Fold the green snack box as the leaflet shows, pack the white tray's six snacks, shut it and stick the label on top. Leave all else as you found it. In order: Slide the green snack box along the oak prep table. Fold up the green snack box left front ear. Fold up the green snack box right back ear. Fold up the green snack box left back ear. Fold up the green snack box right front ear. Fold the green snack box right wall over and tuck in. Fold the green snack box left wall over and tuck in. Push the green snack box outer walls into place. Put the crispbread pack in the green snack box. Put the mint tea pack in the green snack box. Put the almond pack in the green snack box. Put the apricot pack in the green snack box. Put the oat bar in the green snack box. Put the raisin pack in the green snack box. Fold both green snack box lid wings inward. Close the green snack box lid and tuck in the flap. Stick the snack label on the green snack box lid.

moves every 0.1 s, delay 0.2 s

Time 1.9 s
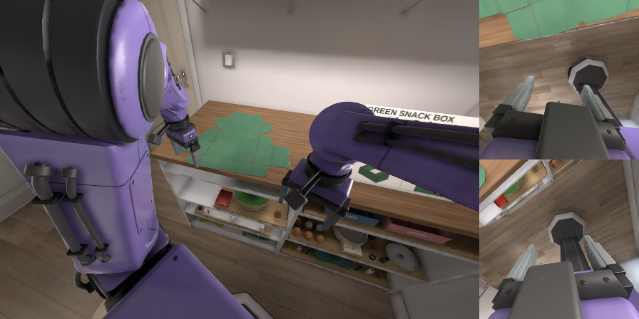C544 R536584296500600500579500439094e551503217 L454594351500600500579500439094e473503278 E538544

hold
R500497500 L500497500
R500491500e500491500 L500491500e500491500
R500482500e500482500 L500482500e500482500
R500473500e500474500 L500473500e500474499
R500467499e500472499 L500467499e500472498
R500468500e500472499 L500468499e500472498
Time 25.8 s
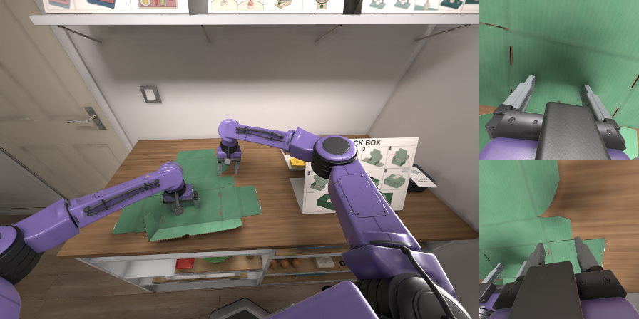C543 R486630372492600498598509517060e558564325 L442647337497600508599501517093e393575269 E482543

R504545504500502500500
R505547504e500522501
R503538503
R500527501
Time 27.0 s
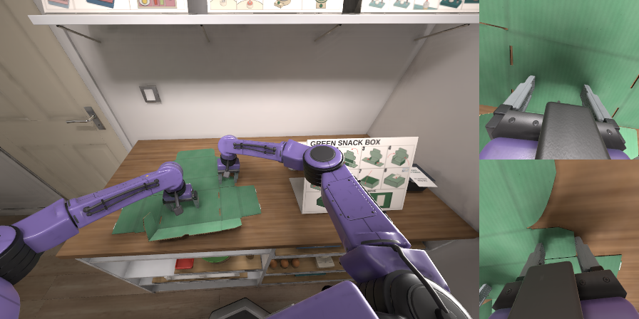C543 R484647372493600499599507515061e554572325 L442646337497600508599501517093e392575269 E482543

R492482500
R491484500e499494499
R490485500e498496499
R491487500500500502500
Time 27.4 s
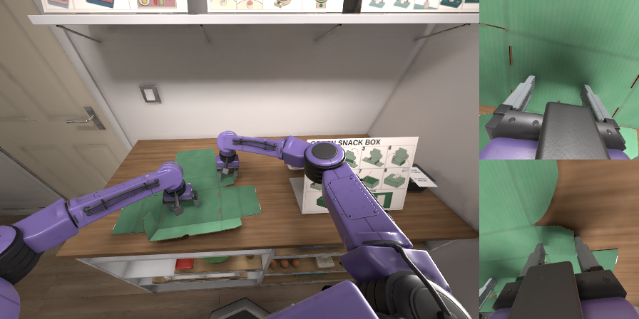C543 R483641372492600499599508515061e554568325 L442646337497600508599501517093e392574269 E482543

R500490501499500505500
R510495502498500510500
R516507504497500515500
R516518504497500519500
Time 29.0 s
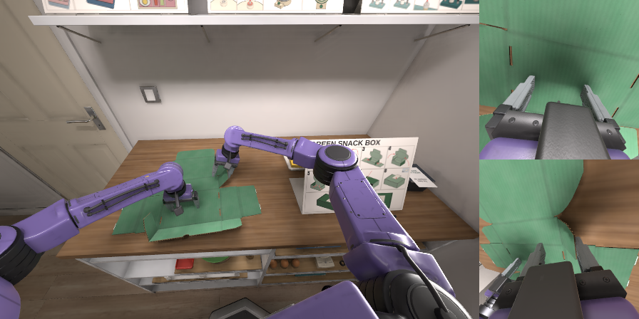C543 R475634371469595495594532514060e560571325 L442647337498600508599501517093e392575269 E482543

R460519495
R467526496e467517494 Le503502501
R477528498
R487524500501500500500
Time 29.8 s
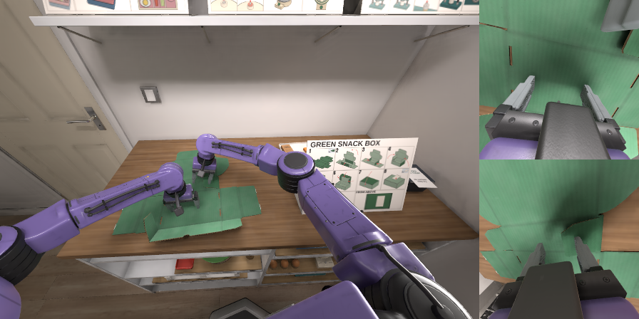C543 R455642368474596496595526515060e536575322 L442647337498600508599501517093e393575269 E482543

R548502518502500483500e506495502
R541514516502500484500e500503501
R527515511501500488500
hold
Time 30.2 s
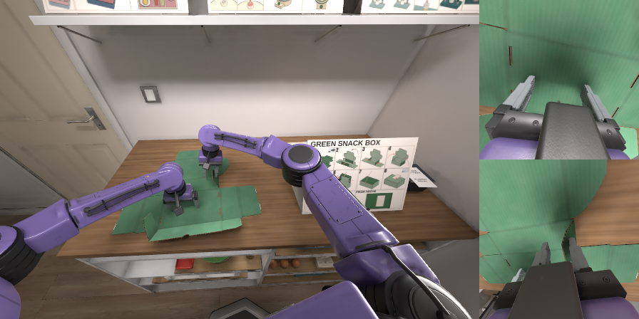C543 R469635373492600499599508515030e539570323 L442646337498600508599501517093e392575269 E482543

hold
R501502501500500499470
R500501501
hold
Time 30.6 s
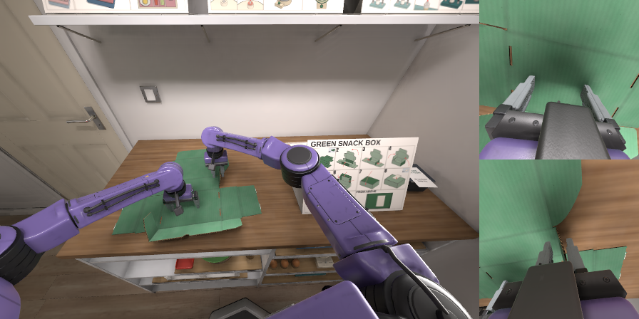C543 R474639375500600500599500515030e538571323 L442647337498600508599501517093e392575269 E482543

hold
hold
hold
R502495492503500500505
R504489482506500501500
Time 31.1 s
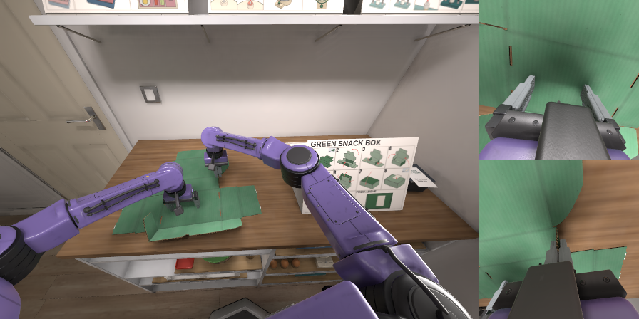C543 R474639375500600500599500515007e538571323 L442647337498600508599501517093e392575269 E482543

R506486469508500501500
R507487460508500501500e540475502
R506493455508500501500
R505500454508499501500
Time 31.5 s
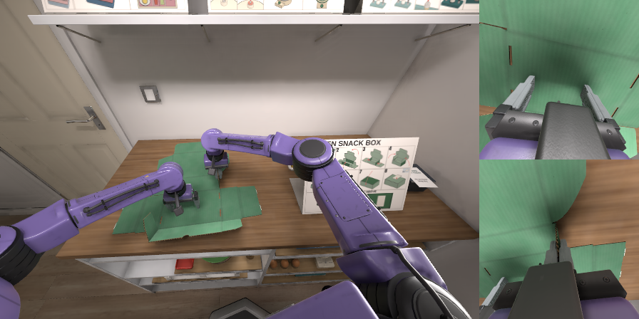C543 R475636369499600508599500514008e545566324 L443647337498600508599500516093e392575269 E482543

R505509456508499501500
R505516458507498501500e516493499
R504521464506498501500
R503523470505499501500
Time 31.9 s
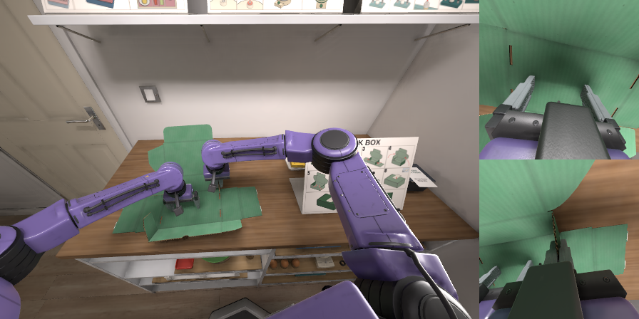C543 R477635356497598519599500513008e555559324 L443647337498600508599500516093e392575269 E482543

R502522480504499500500
R502520487503500500500
R501515494
hold
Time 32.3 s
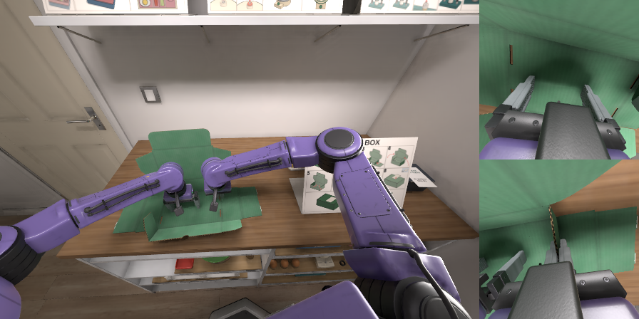C543 R478641347496596527599500515007e557558324 L443647337498600508599501516094e392575269 E482543

hold
hold
hold
L492491501504502500460
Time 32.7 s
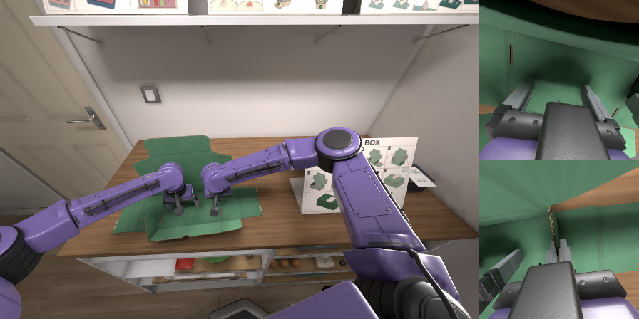C543 R478643345496596528599500515007e557558324 L443647337498600508599501516094e392575269 E482543

L484477501508504497460
R500505502499500500500e500501500 L467474502511503493460e466495465
Re501504501 L454480501511502489460e461504456
L443492501510500486460e463513452
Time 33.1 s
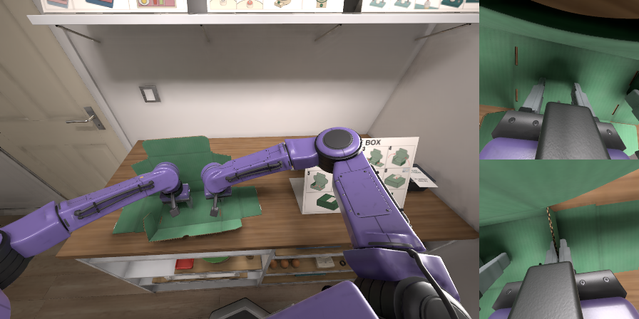C543 R478643345496596528599500515007e557558323 L439642337502599515599496513042e387573263 E482543

L439498504509499484487e467515450
L438500506508499482500
L439501508506499481500
L439501511505499480500
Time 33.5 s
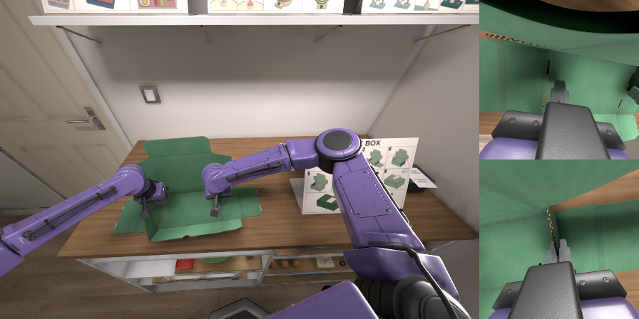C543 R478644345496596528599500515007e558559324 L423640337516596524597481512000e378576252 E482543

L440500513504499480500
L444500519504499481500e502517501
L450500526503499483500
L467500539503500488500
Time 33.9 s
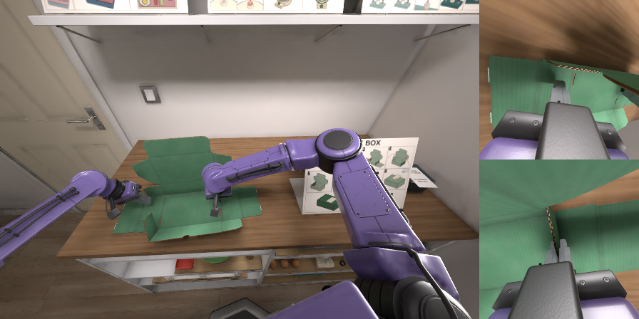C543 R478644345496596528599500515007e558559324 L403640341536588529591459512000e373580242 E482543

L486501548
L515501542501500498500
L537501527
L538501501501499502500
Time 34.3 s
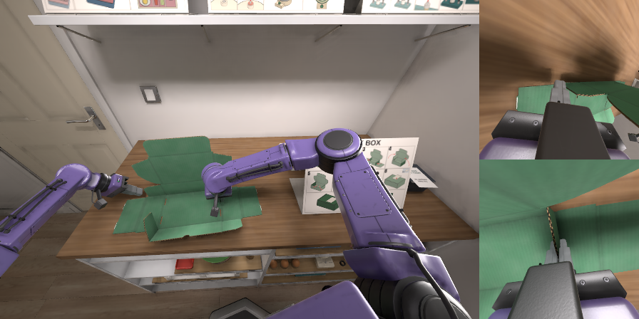C543 R478643345496596528599500515007e558559324 L393640353548582532584447510000e379584251 E482543

L528500480502498504500e480497471
L517501464504497506500e471495454
L519500458505497507500e472494451
L528500460506496508500e478493457
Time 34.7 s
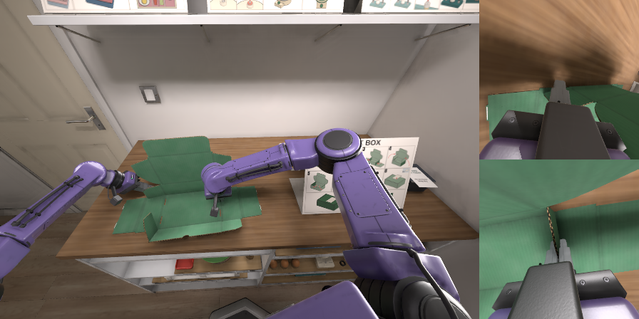C543 R478643345496596528599500515007e558558323 L403640353545583534585449511000e380584254 E482543

L538500467507497509500
L546500480507497509500
L550501494507497509500
R500504499499499498505 L549501508506497509500
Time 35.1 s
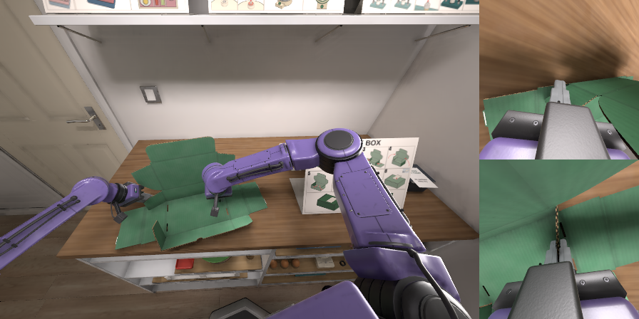C543 R479643346495596528599502514008e559559324 L413640340535583543589457512000e372581237 E482543

R497505498499498498505 L545502517505498510500
R496506497498497499505 L538502523504499510500e515502534
R497505499499497500505 L526501525503498509500
R497503498499498501505 L518501518502499507500
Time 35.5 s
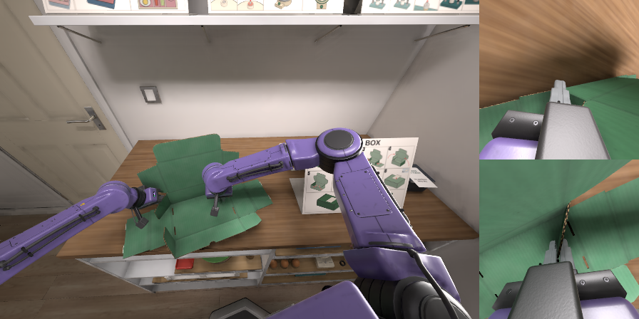C543 R479643346497596528599500513011e558558324 L425640342528582549592462512000e373580240 E482543

R497502497499498501505 L511501508501499506540
R499501500499499500505 L500492489500499510540
R500500500500500500505 L493483469500499515540
R500500499500500500505 L487475459500500517511
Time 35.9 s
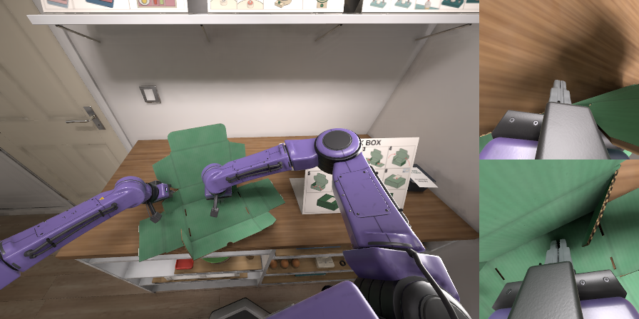C543 R478644345496596527599500515002e558559323 L430640346521583552594468512031e376580246 E482543

R500499499500500500490 L488480468500500513500
hold
R500500501500500500500 L497497495
hold
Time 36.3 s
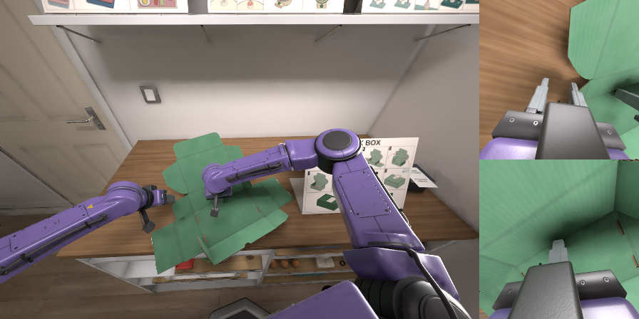C543 R478644345496596527599500515000e558559324 L427633336509585552598482512042e373576242 E482543

hold
hold
R502477496498496499540 L505480496496497500510
R505455493496492499540e515481495 L511463492491495500500
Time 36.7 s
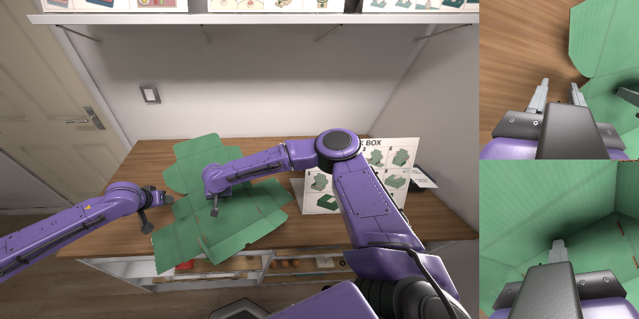C543 R478644345496596527599500515000e558559323 L427633335508585552598483512042e372575240 E482543

R508436491495489498540e522473492 L522455483487492500500
R513433493494487498513e524476491 L532462473484491500500
R524446507494486498500e530484491 L540476463484491500500
R535464524493486497500e535497493 L545488458484491500500
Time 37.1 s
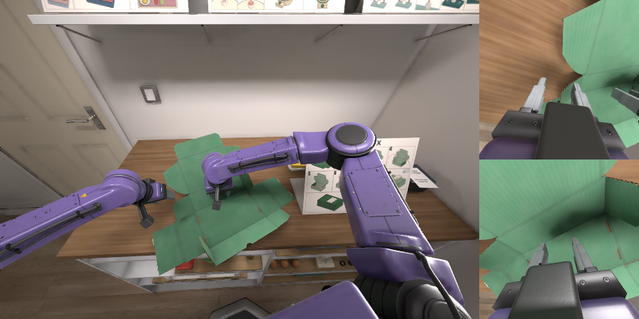C543 R480631343495597523597500523053e562554322 L431623332506590544597484520052e374570243 E482543

R545482539493486497500e536508495 L547496455485492500500
R550493546493487497500e533514496 L549499454485492500500
R549505546494488498500e528518497 L549500453485492500500
R544518540495490498500e520521499 L549500451484491500500
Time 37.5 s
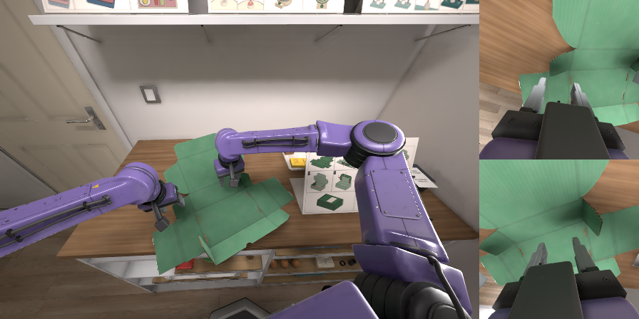C543 R491619351494599515592499538053e572551320 L445618319502596529594488531052e378562250 E482543

R530537527e511524502 L549500451484491500500
R516551514e503524504 L548502452485492500500
R505544505500499500500e499519504 L543511457486493500500
R501526501 L536524464488494500500
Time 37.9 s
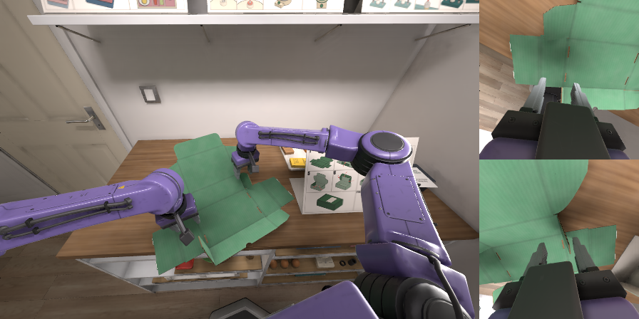C543 R503625363495599509588500548053e580558319 L461618304500599513591494542052e385555258 E482543

L524540476e517514521
R499502499500500500500 L513549487e510525517
L505540494
L501523498
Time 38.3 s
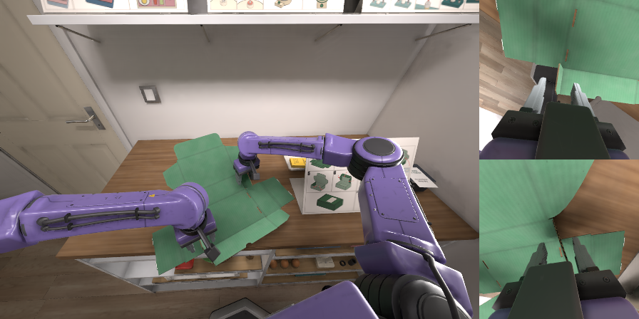C543 R504634363495599509588500548053e580562320 L472626294499600501588500548052e394553266 E482543

hold
hold
hold
R500500499500500500460 L500500500500500500460
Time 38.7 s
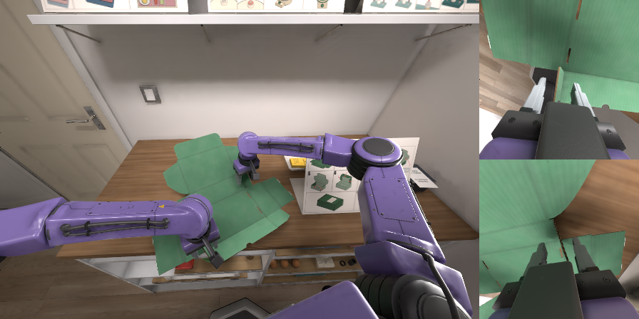C543 R504634363495599509588500548053e580562320 L473635293500600500588500548052e395559269 E482543

R500500500500500500460 L500500500500499500460
R500500500500500500460 L500500500500499500466
R500500500500500500484
hold
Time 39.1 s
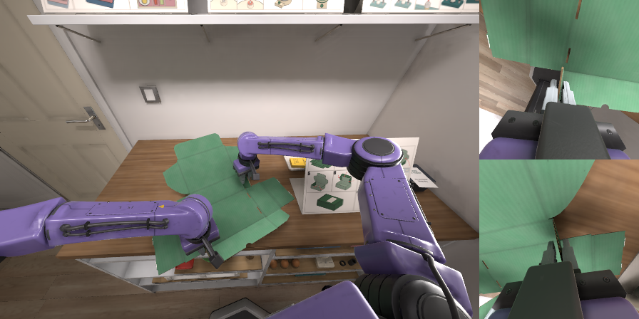C543 R504634363495599509588500548008e580562320 L473635293500600501588500548007e395559269 E482543

hold
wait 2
R494499502501502500500 L487500503499503500500
R487499503501505500500 L474500507499505500500
R479500504501508500500 L460500512499508500500e472507476
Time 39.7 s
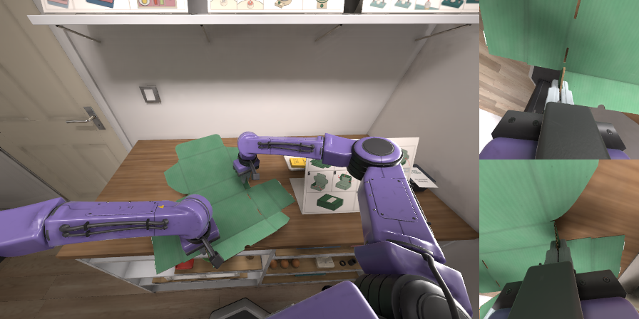C543 R504634363495600508588501548007e580562320 L473635293500600501587499549006e395559269 E482543

R474500504501509499500 L452500514500509501500e471510473
R471500504501510499500 L448500515500510501500e469511469
R471500503501510500500 L447500516500510501500e473509469
R472500503501510500500 L447500517500510501500e475509469
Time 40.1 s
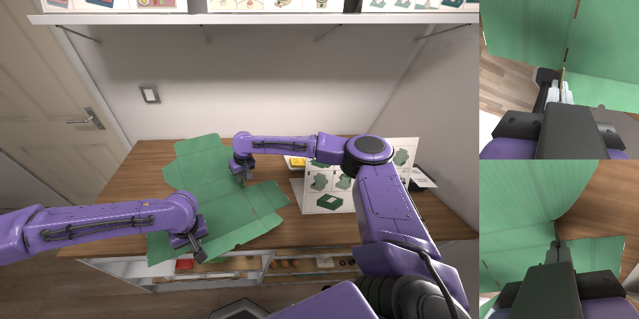C543 R499634364495599509591501542007e574562322 L463634296501600500591499542006e387561262 E482543

R471500503501510500500 L447500517499510501500e479508471
R471500503500510500500 L446500518499510501500e482508473
R470500503500510500500 L446500518500510501500e485507475
R470500502501510500500 L447500519500510501500e487509478
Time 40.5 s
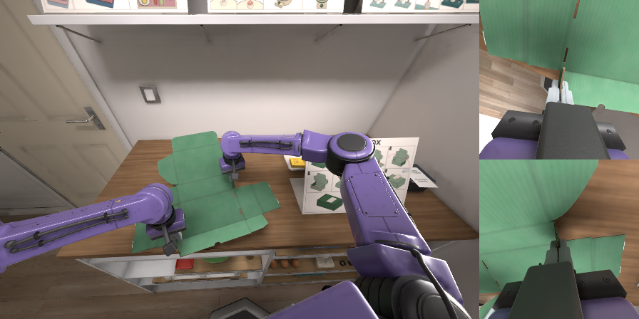C543 R488634365497599509595500530007e562561324 L443634302501600500595499530006e377565250 E482543

R472499502501510500500 L450500518500510501500
R480499501 L464500513
R489500501 L479500507500504501524
hold
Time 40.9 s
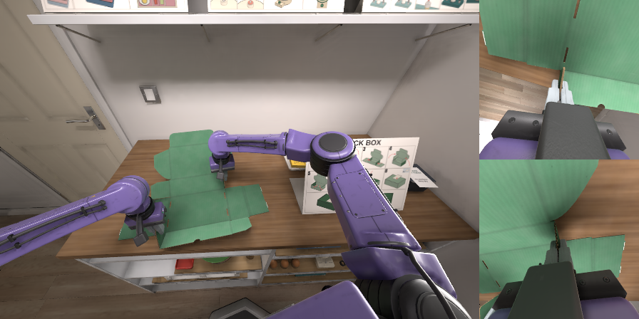C543 R479634365498600510598500520007e554561324 L429634307501600500598499520006e374567244 E482543

hold
hold
L500500504500500501510
L498501520
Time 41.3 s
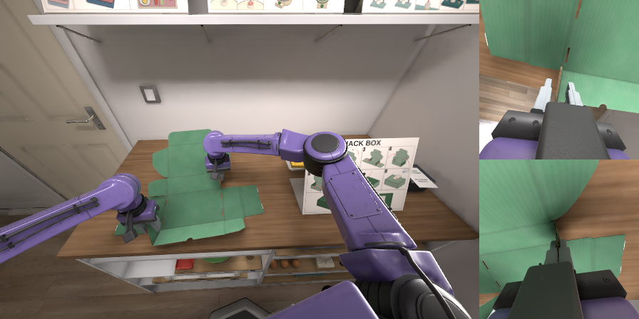C543 R477635366498599510599500517007e551561324 L424635309501600500599499517030e373568243 E482543

L496502540500500500530
L497503555e521503537
L502504561501500500524e527507543
L517506555502501501500e530508542
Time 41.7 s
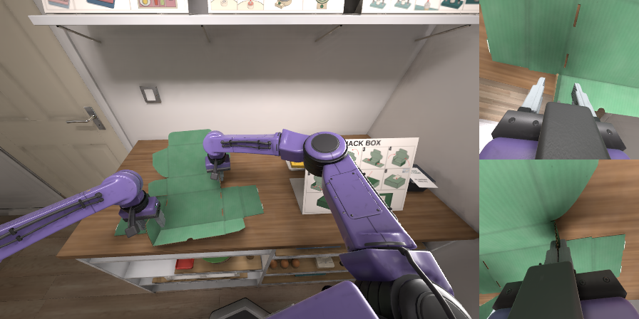C543 R477634366498599510599500517007e551561324 L423635314500600500599500517070e375567247 E482543

L533507546503501502500e534506542
L548508532505500503500e532504535
L555509522507500503500e530503530
L550521510507500503500e524506522
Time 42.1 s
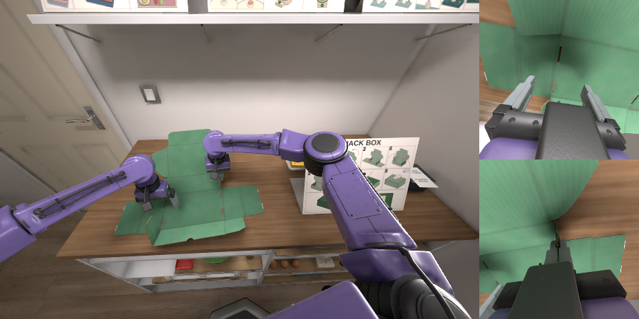C543 R477634366498599510599500517007e551561324 L426636332500600500599500516094e385569260 E482543

L538531502506500502500e517512516
L523532498e509514507
L511523498
L504513499
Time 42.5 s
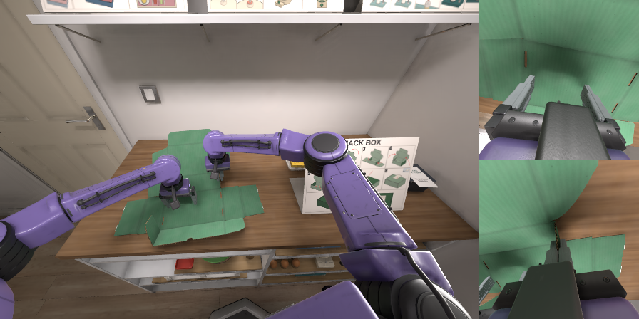C543 R476634366498599510599501517007e551561324 L442642337496600506599503516094e393571269 E482543

L501510499
hold
hold
hold
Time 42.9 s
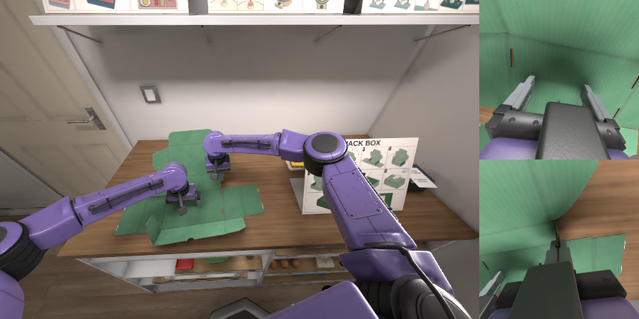C543 R477635366498599511599500517007e551561324 L445647338497600509599502517093e394574270 E482543

R503500486502500500505
R506500473504500501500e520490499
R509504460507499501500e525487498
R509511457508499501500e523491498
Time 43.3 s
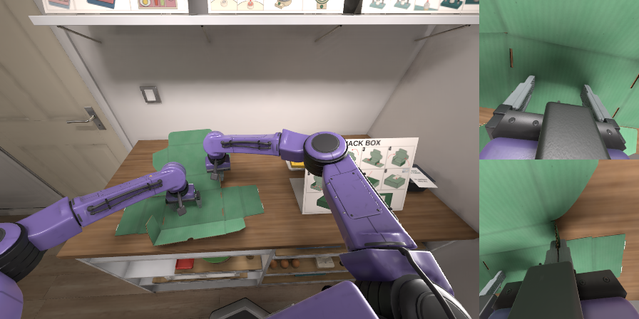C543 R477634366498599512599500517007e552561324 L445647338498600509599501516093e394574270 E482543

R508517460508499501500
R506521465507499501500 L500509500
R504522474505499501500
R503520481503499500500
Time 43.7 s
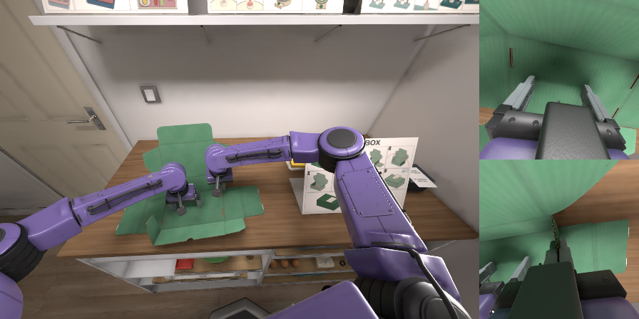C543 R479637353496597522599500517008e559557324 L445647338498600509599500516093e393574270 E482543

R502514488501500500500
hold
hold
hold
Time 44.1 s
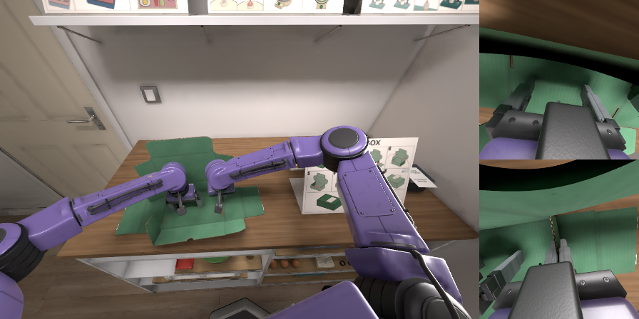C543 R481642347495596528599500517007e560557324 L445647338498600508599500516093e394574270 E482543

hold
R500507496499499499490 L493491498504500500460
L485477496508501497460e476492479
L467474495512500493460e460495461
L452480494512500488460e455503449
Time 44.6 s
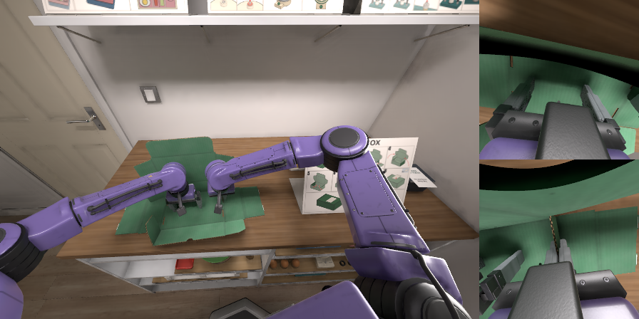C543 R480642347495596528599501516007e560557323 L445647337499600509599500515089e393574270 E482543

L441492495511499485460e455511441
L438498496510499483481e462514441
L437501498508499482500e470514445
L437500499506499480500e478513452
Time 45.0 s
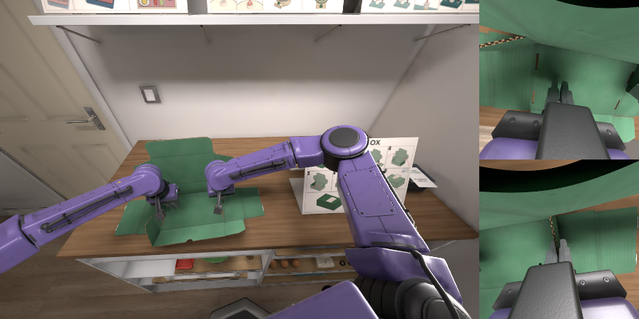C543 R480642346495596528599500517007e560556323 L432640335510597522598487514007e380574255 E482543

L437500499505499479500e484511459
L438500501505499479500e490513471
L443500512504499481500
L452500525503500485500
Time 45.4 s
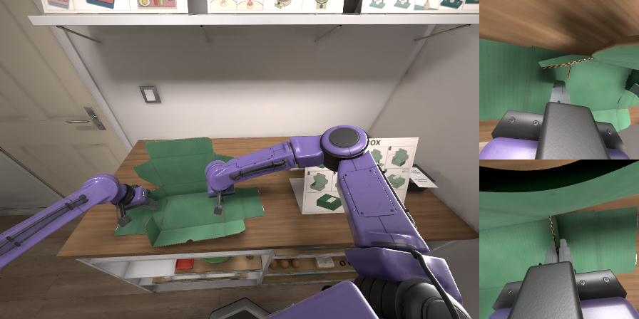C543 R480642346495596528599500517007e560556323 L409640334532590530592462514000e371579236 E482543

L469500542502500490500
L488501551
L516501546501499500500
L538501531502499503500e514503526
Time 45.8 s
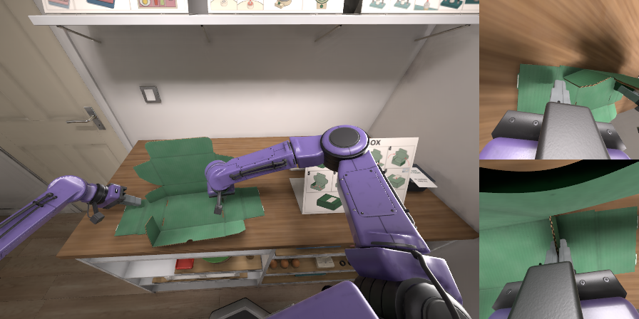C543 R481642346495596528599500517007e560556323 L395640340546583533584448512000e372582240 E482543

L541501504503498505500
L533501481504497505500
L525500468505497506500
L524500466505497506500
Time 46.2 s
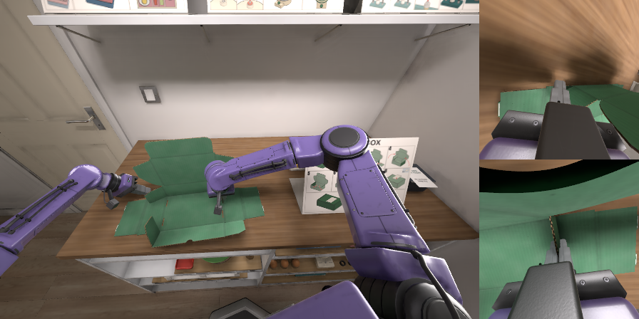C543 R480642346495596528599500517007e560556323 L404640350544583535585449512000e376582247 E482543

L519500476504498505500
L512501487
hold
L501501499
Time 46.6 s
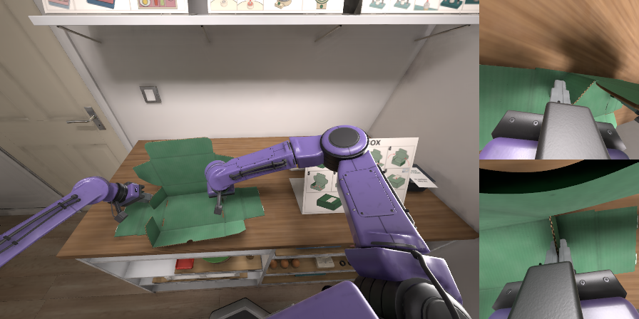C543 R480642346495596528598500518007e560556323 L411640341537583541588454513000e371580238 E482543

hold
hold
hold
hold
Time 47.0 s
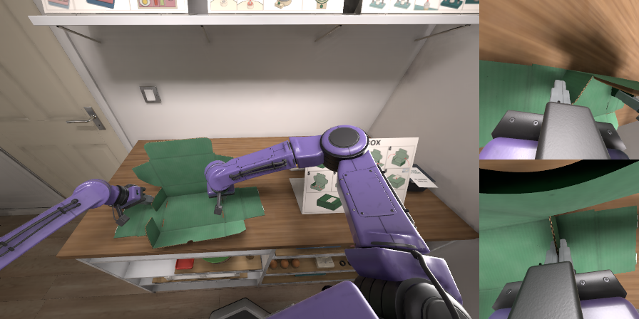C543 R480642346495596528598500518007e560556323 L412640340537583541588454513000e371580238 E482543

L500502500
hold
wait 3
L511501492501498503500
L522500485503496505500
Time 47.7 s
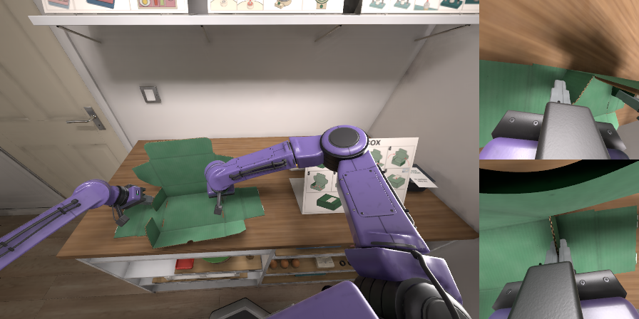C543 R480642346495596528598500518007e560556323 L412640340537583541588454513000e371580238 E482543

L533500486505496507500e497498492
L537499495505496507500
L539501508505497507500
R501507500499500500500 L539501518505497507500
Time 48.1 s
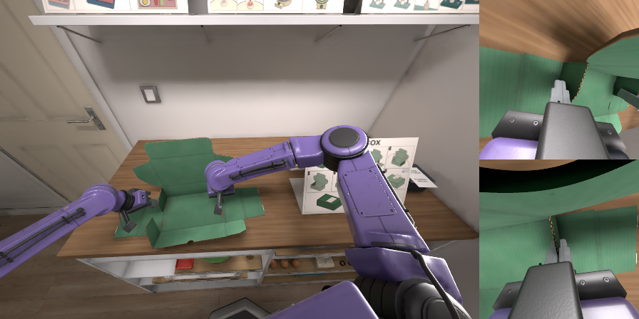C543 R480642346495596528598500517007e560556323 L418640337531584545590459515000e370579235 E482543

L531501524505498507500
L522500524505498506500
L512500518
L506499508502499503540
